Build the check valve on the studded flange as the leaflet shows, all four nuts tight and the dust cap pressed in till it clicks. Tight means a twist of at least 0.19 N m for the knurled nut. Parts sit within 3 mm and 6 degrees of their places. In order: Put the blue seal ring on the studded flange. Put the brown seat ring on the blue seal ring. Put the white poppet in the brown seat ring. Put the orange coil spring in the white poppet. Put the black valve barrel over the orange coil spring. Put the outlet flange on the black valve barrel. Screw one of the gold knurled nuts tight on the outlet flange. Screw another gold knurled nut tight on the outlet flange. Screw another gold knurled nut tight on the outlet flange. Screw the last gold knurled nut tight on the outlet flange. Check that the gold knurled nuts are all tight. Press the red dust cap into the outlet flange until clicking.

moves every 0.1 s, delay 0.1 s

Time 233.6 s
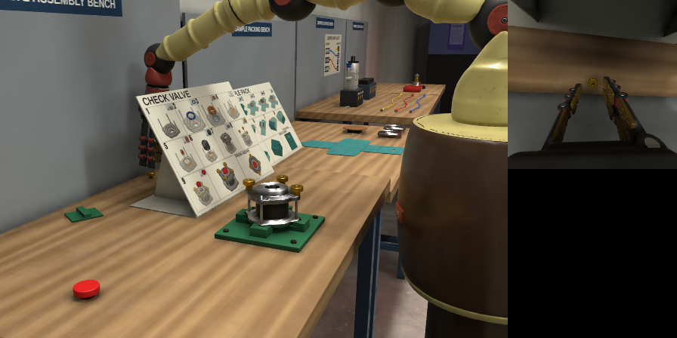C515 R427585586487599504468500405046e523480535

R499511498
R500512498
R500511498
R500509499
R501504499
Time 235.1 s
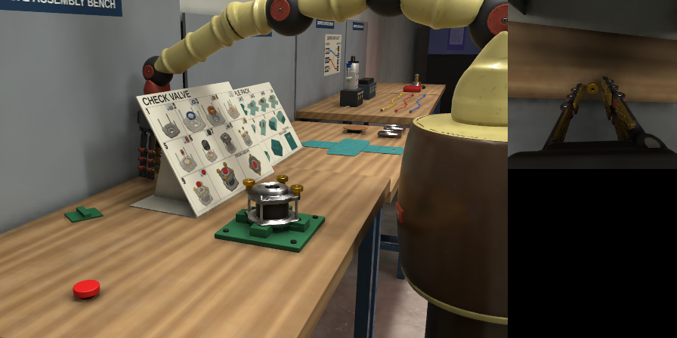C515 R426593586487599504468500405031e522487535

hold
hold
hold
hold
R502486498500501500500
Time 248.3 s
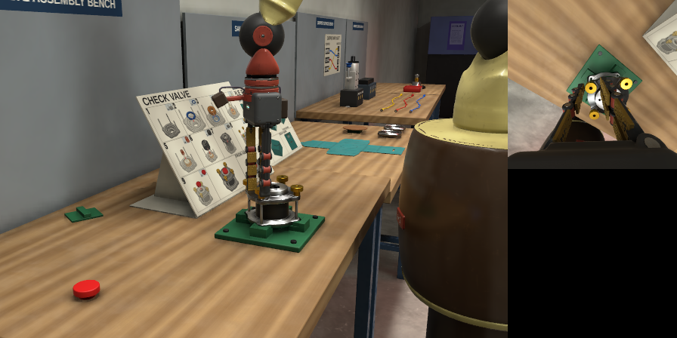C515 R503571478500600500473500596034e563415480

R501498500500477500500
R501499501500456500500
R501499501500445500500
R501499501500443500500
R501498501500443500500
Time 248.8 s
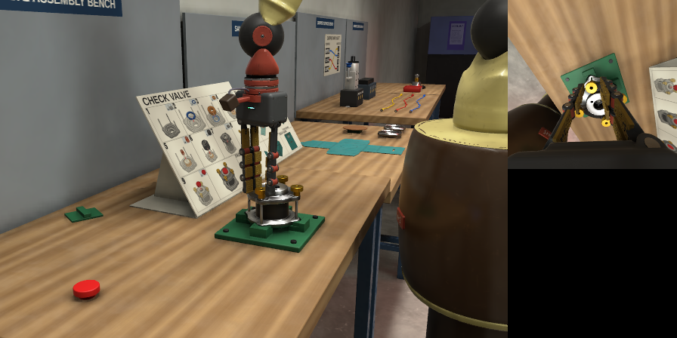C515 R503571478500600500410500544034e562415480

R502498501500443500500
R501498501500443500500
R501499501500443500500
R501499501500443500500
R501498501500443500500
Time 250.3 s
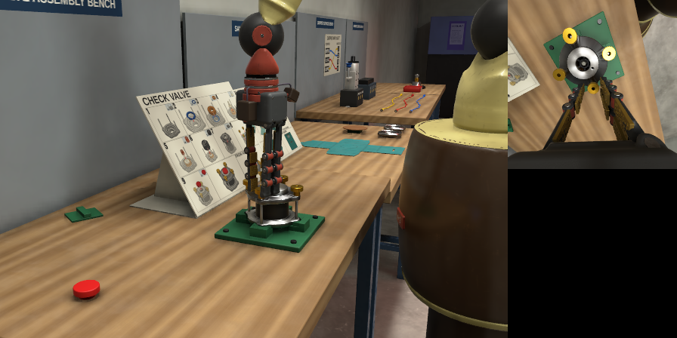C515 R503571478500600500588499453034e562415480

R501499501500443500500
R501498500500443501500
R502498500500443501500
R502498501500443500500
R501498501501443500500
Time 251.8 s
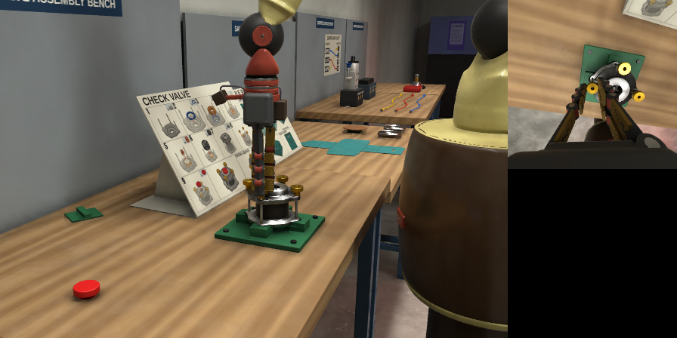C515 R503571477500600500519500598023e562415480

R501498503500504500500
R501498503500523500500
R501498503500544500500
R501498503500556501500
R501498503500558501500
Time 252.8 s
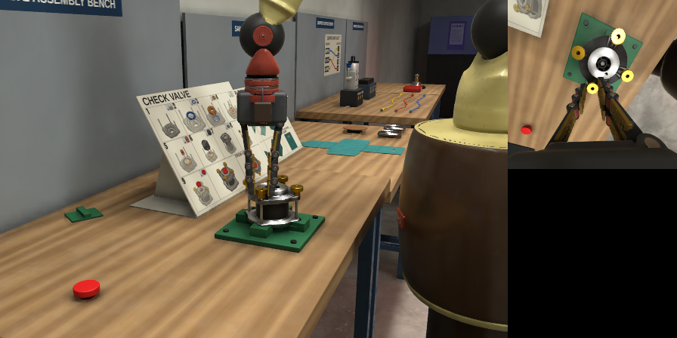C515 R503571477500600500598500481023e562415480

R501498502500558500500
R501498502500558500500
R501498502500558500500
R501498502500558500500
R500498502500559500500
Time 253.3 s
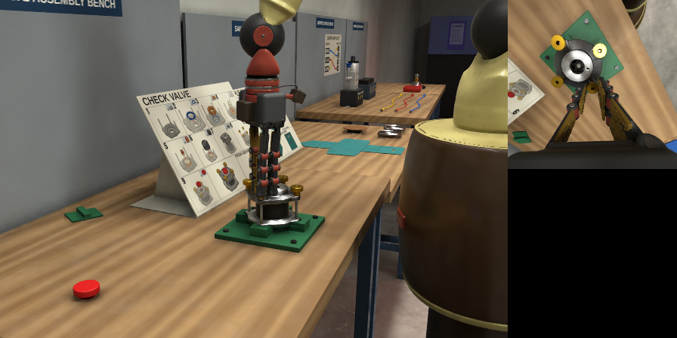C515 R503572477500600500524500403023e562415480

R500498502500559500500
R500498502500558501500
R500498502500558501500
R500498502500558501500
R500498503500558500500
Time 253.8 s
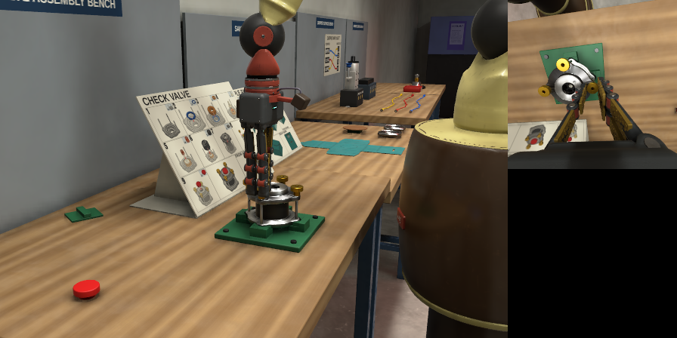C515 R503572477500600500436500423023e562415480

R500498503500558501500
R500498503500559501500
R500498503500559501500
R500498503500558500500
R500498503501558500500
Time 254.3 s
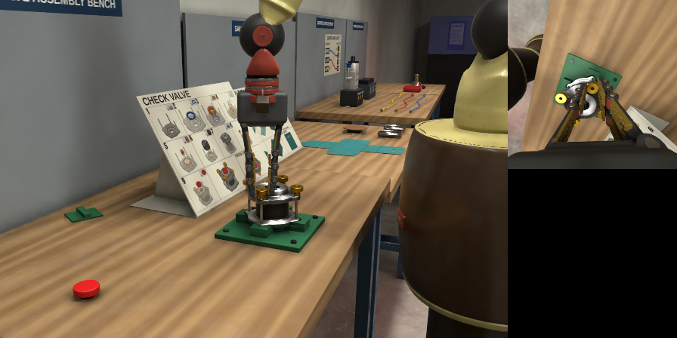C515 R503572477500600499401500517023e562415480

R500498503501558500500
R500497503501558500500
R501497503500559501500
R501497503500555501500
R501497503501535500500
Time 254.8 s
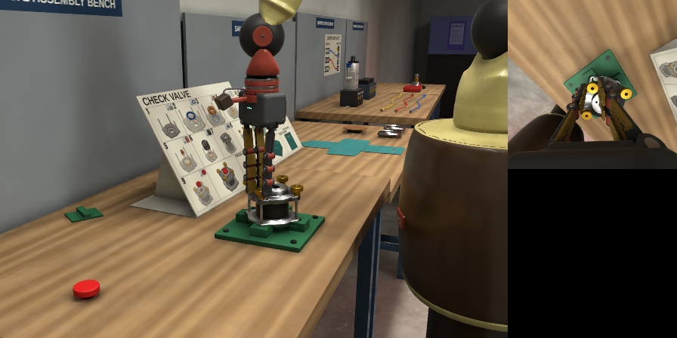C515 R503572477500600499463501593023e562415480

R501497503501514499500
hold
hold
R501497503500500501511
hold
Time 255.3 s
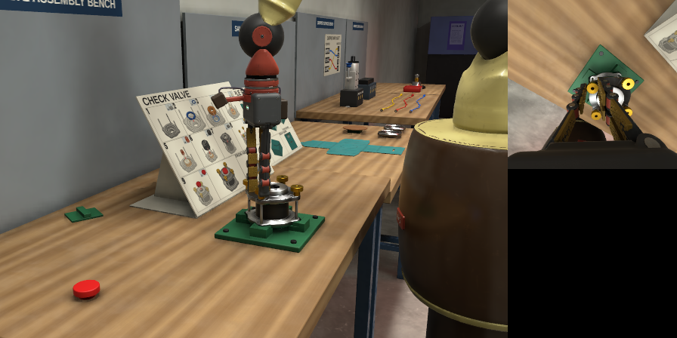C515 R503572477500600499474501597023e562415480

R501497503501500500500
hold
hold
R500499500
R500499500500488500500
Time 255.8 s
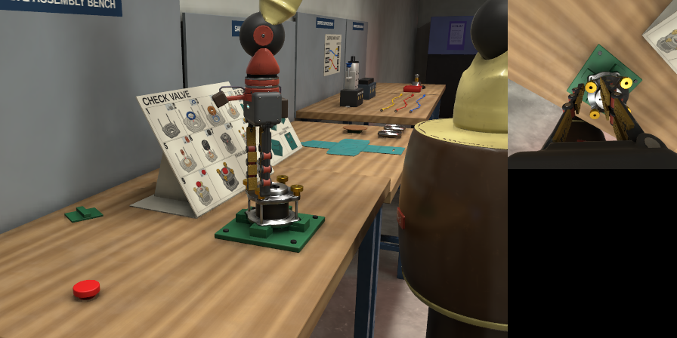C515 R503571478500600500473500596034e562415480

R501499500500466500500
R501498501500449500500
R502498501500443500500
R501498501500443500500
R501499501500443500500
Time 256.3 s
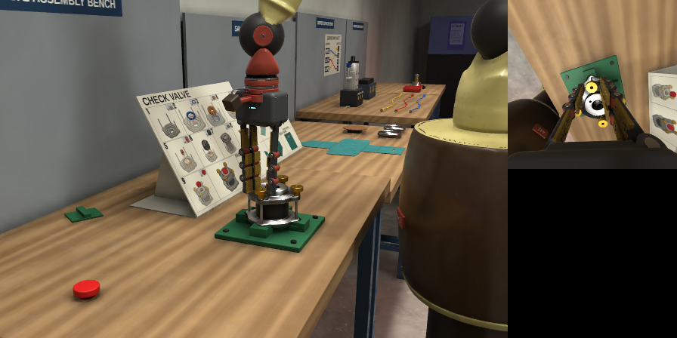C515 R503571478500600500411500546034e562415480

R501499501500443500500
R501498501500443500500
R501498501500443500500
R501498501500443500500
R501499501500442500500
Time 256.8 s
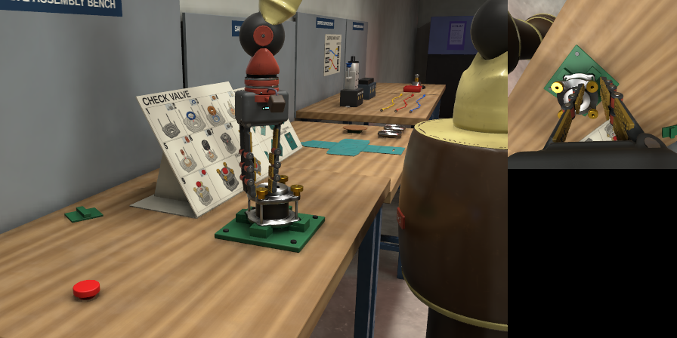C515 R503571477500600500415500447034e562415480

R501499501500442500500
R501499501500443500500
R501498501500443500500
R501498501500443500500
R501498501500443500500
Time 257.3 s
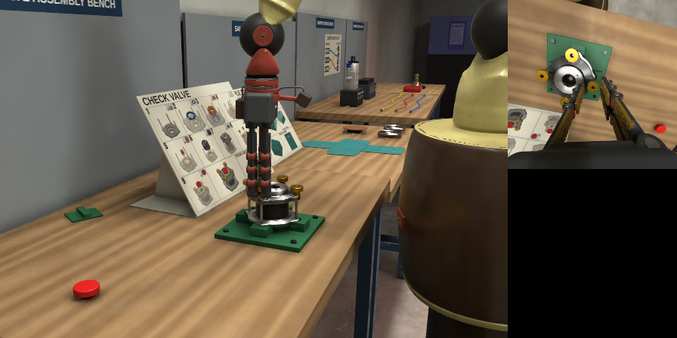C515 R503571478500600500504500400034e562415480

R501499501501443500500
R501499501501443500500
R502499501500443500500
R501498501500442500500
R501498501500442500500
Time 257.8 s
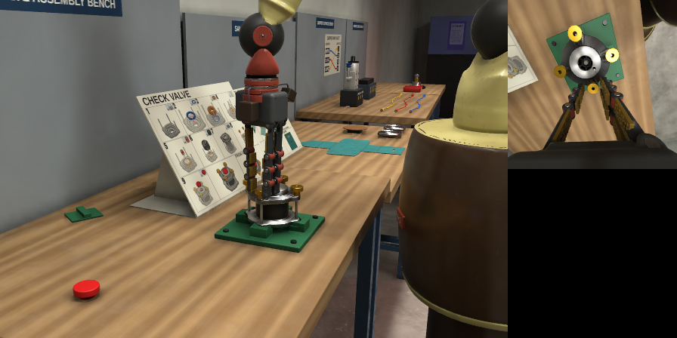C515 R503571478500600500593500462034e561415480

R501498501500443500500
R501499501500443500500
R501499501500443500500
R501499500500443500500
R502498500500443500500
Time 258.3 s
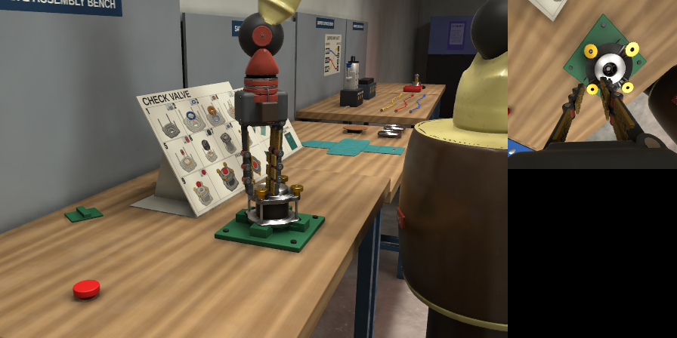C515 R503571478500600500585500552034e561415480

R502498501500443500500
R501498501500443500500
R501499501500455500466
R501499501500477501500
hold
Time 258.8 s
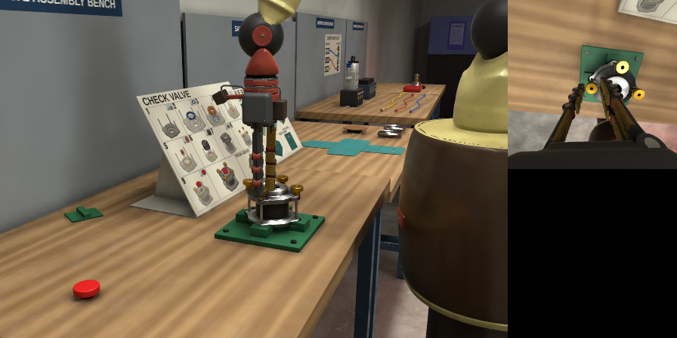C515 R503572478500600500520500598034e561415480

hold
hold
R502498502500500499500
hold
hold
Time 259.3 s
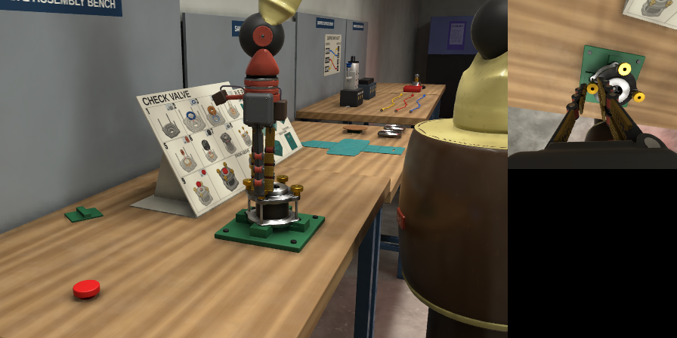C515 R503572477500600500519500598023e561415480

R502498503500513500500
R502498503500535500500
R502498503500551500500
R502498502500557500500
R502498502500558500500
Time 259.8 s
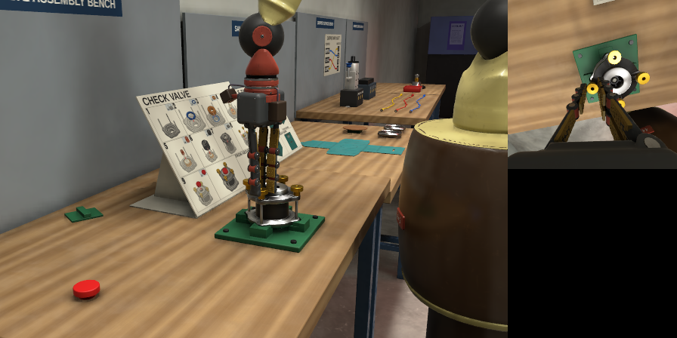C515 R503572477500600500573500568023e561415480

R502498502500558500500
R502498502500558500500
R501498502500559500500
R501498502500559500500
R501497502500558500500
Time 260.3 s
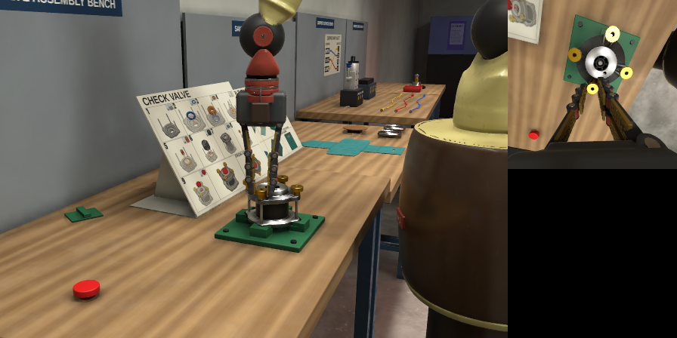C515 R503572477500600500592500462023e561415480

R501497502500558500500
R500497502500559500500
R500497502500559500500
R500497502500558501500
R500497502500558501500
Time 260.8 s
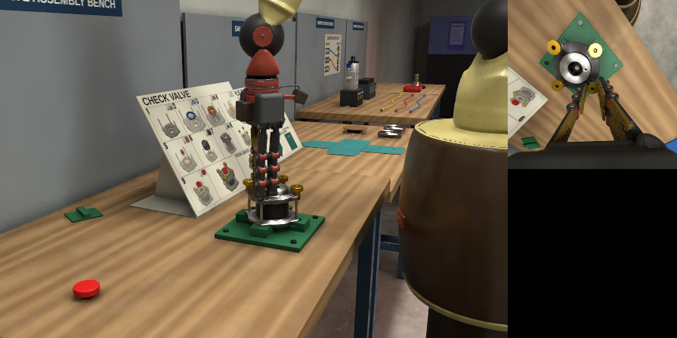C515 R504572477500600500514500401023e561415480

R500497502500558501500
R499497502500559500500
R499497502500559501500
R499497503500558501500
R500497503500558501500
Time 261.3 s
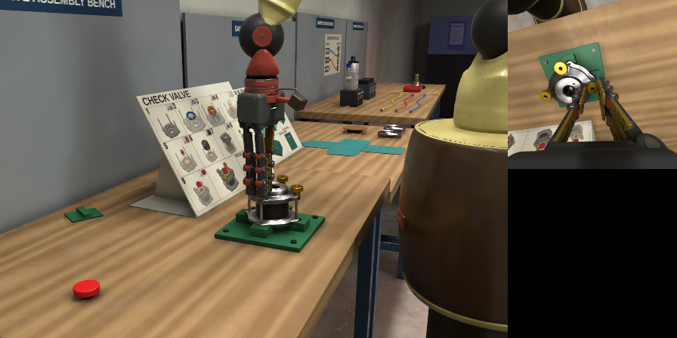C515 R503572477500600500428500430023e561415480

R500497503500559501500
R500497503501559500500
R500497503501558500500
R500497503501558500500
R500497503500558501500
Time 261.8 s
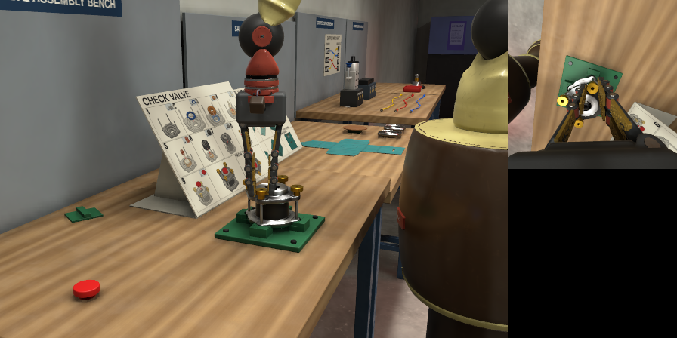C515 R503572477501600500407501537023e561415480

R500497503500558501500
R500497503501559500500
R501497503501559500500
R501497503501546500500
R501497503500524500500
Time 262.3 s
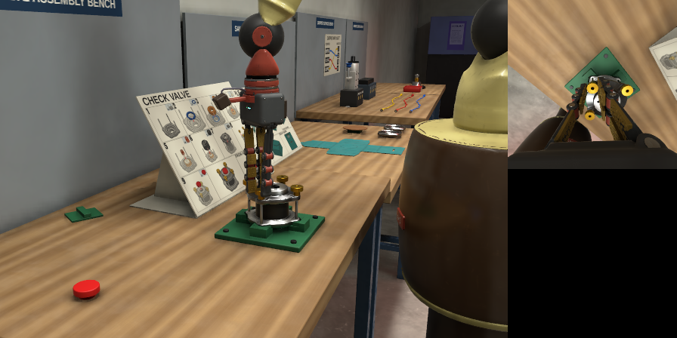C515 R503572477500600500469500595023e561415480

hold
hold
R501497503501500500511
hold
hold
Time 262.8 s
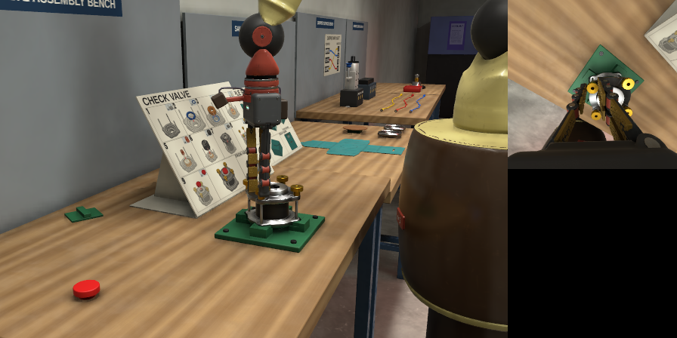C515 R503572477500600500474500597025e561415480

hold
hold
hold
R501499500500497500500
R501499500500477500500
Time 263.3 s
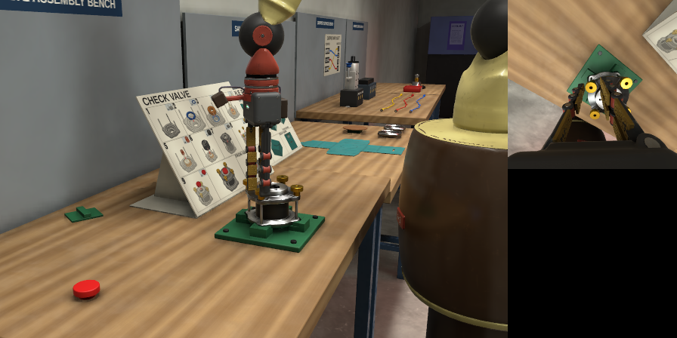C515 R503571478500600500473500596034e561414480

R501499501500456500500
R501498501500445500500
R501498501500443500500
R501499501500443500500
R501499501500443500500
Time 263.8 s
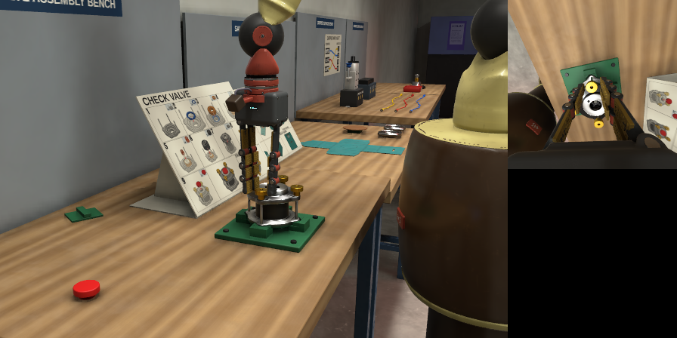C515 R503572478500600500404500527034e561415480

R501499501500442500500
R501498501500442500500
R501498501500443500500
R501498501500443500500
R502499501500443500500
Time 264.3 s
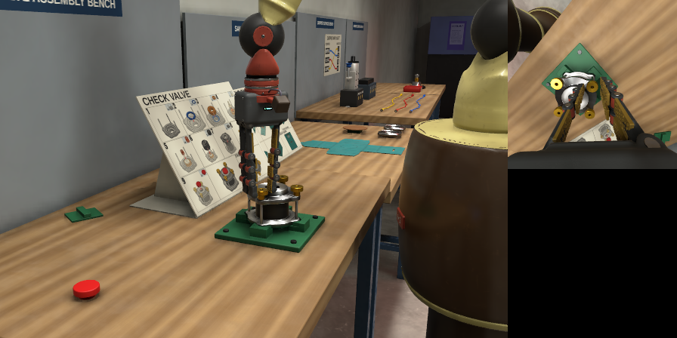C515 R503571478500600500422500438034e561414480

R502499501500443500500
R501498501500443500500
R501498501500443500500
R501499501500443500500
R501499501500442500500
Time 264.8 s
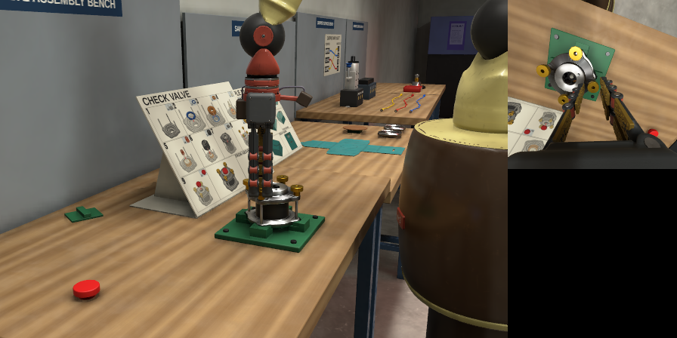C515 R503572478500600500514500401034e561414480

R501498501500442500500
R501498501501443500500
R501498501501443500500
R501498500500443500500
R501499501500443500500
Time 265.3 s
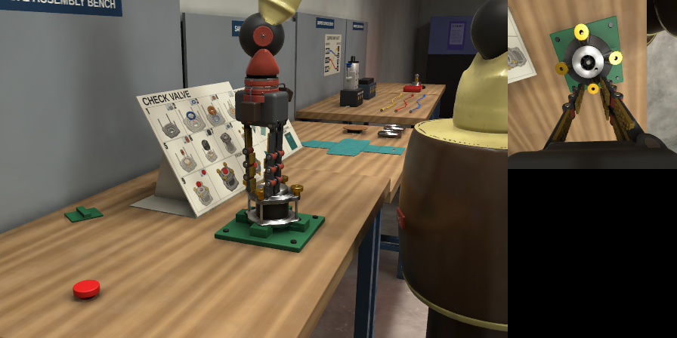C515 R503571477500600500596500472034e561414480

R501499501500443500500
R501499501500443500500
R501498501500442500500
R501498501500442500500
R501498501500443500500
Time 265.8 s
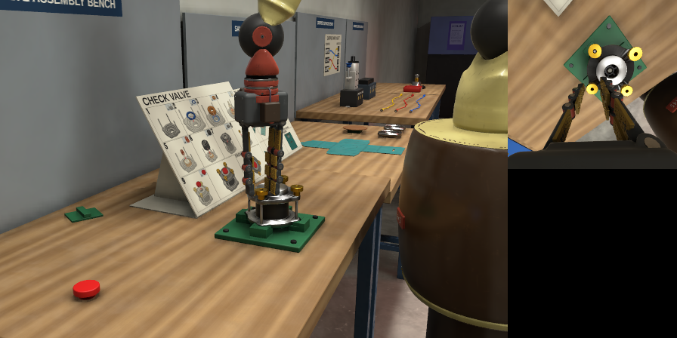C515 R503572478500600500579500561034e561414480

R501498501500443500500
R501498501500447500466
R502499500500466500500
R502499500500487500500
hold
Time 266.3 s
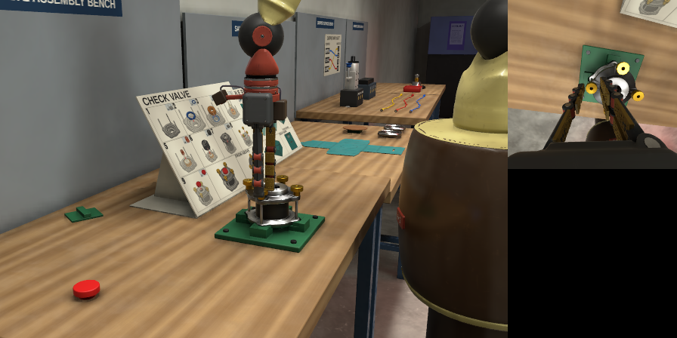C515 R503572477500600501520499598030e561414480

hold
hold
R501498503
hold
R501498503500504501500
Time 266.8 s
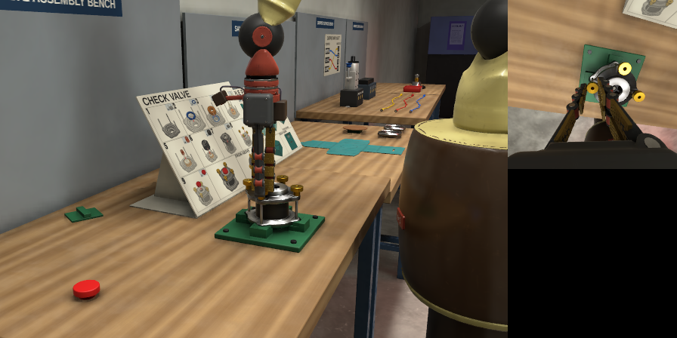C515 R503572477500600500520500598023e561414480

R501498503500523501500
R501498503500544500500
R501498503500556500500
R501498503500558500500
R501498503500558500500
